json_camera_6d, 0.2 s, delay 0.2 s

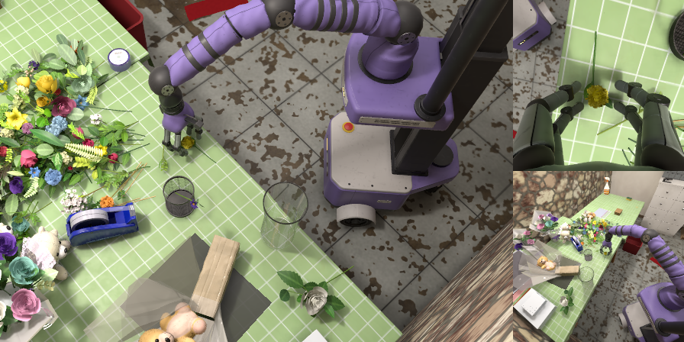R -198 -84 1711, 14 56 82, -55 73 -41, 48, tips 18 -32 147, 18 32 147, -18 32 147, -18 -32 147. Camera 1541, 6 -43 -90
{"arm": {"position": [-0.198, -0.084, 1.711], "rotation": [0.825, 0.392, -0.407, -0.549, 0.728, -0.411], "gripper": 0.048, "thumb": [0.018, -0.032, 0.147], "index": [0.018, 0.032, 0.147], "middle": [-0.018, 0.032, 0.147], "ring": [-0.018, -0.032, 0.147]}}

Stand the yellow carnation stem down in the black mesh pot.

{"arm": {"position": [-0.197, -0.086, 1.711], "rotation": [0.825, 0.393, -0.407, -0.549, 0.727, -0.411], "gripper": 0.034, "thumb": [0.018, -0.024, 0.147], "index": [0.018, 0.024, 0.147], "middle": [-0.018, 0.024, 0.147], "ring": [-0.018, -0.024, 0.147]}}
